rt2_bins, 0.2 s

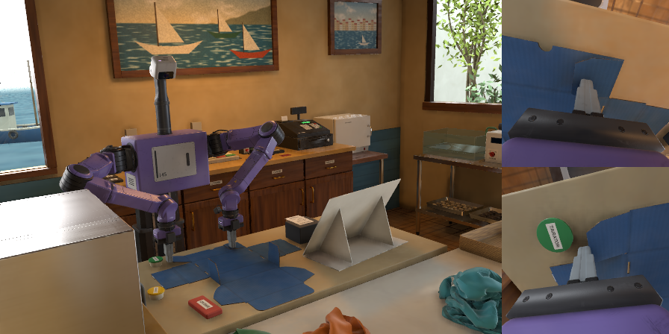R 325 -149 32, 0 -1 -100, 6 100 -1, 0. L 345 129 23, 0 1 -100, 6 100 1, 0. Base. Camera 1896 -822 726, -81 55 -20, 57 82 -5

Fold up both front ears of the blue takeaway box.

0 128 139 144 128 128 128 254 128 128 128 128 128 128 255 128 128 128
